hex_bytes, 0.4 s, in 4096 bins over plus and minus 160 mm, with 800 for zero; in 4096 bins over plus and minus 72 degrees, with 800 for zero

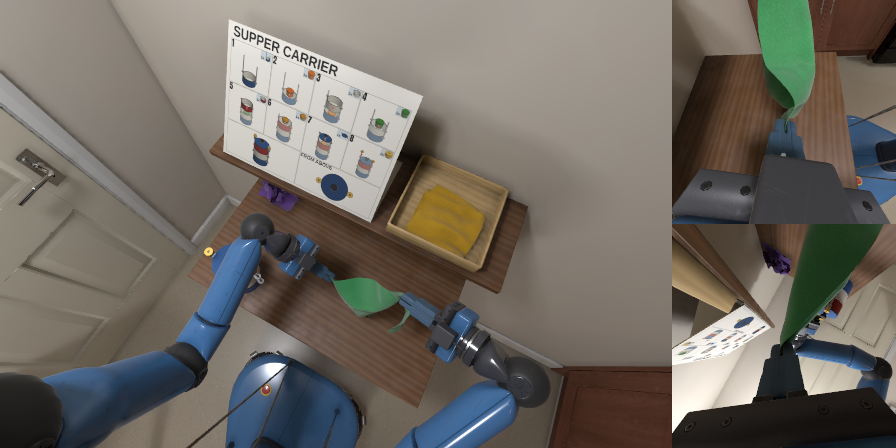R 156 655 119, -68 37 64, -33 62 -71, 2. L -8 819 212, 70 66 -29, -53 20 -82, 2. Base. Camera 1037, 2 92 40, 100 -2 0

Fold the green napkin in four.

800800800800800800F7B800800800800800800F82800800800
